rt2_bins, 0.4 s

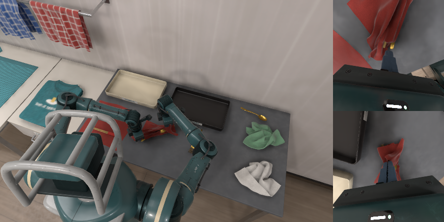R 513 -53 61, 0 -1 -100, -83 -56 0, 1. L 395 70 35, 0 0 -100, -73 -69 0, 0. Base. Camera -62 -287 1122, 52 21 -83, 34 -94 -3

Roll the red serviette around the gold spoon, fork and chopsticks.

0 130 125 127 128 128 128 249 126 130 129 128 128 128 255 128 128 128
